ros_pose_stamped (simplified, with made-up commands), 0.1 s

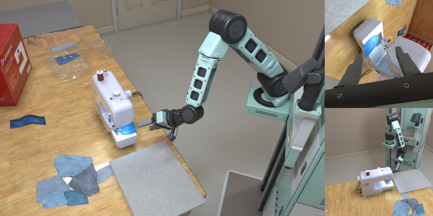R 689 194 163, 83 5 -56, 44 56 70, 62. Camera 344 1032 1105, 23 -70 -68, -95 -32 1
pose: {position: {x: 0.6890, y: 0.1936, z: 0.1626}, orientation: {x: 0.404, y: 0.786, z: 0.238, w: 0.403}}
gripper: {position: 0.0620}

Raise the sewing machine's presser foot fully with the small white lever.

pose: {position: {x: 0.7079, y: 0.2174, z: 0.1595}, orientation: {x: 0.428, y: 0.738, z: 0.221, w: 0.472}}
gripper: {position: 0.0580}
